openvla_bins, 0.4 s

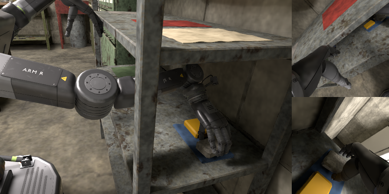R 207 144 616, 2 94 34, 53 28 -80, 72, tips 15 3 124, 21 90 125, 4 90 125, -12 90 121, -27 90 109. L -230 -237 742, -5 90 44, -95 10 -29, 96, tips 15 12 123, 21 -106 124, 4 -106 125, -13 -107 122, -28 -104 102. Camera 1023, 4 -90 -44

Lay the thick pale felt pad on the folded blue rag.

106 95 145 121 103 108 190 128 128 128 128 128 128 128 128 128 128 128 128 128 128 128 128 128 128 128 128 128 255 128 128 128 128 128 128 128 128 128 128 128 128 128 128 128
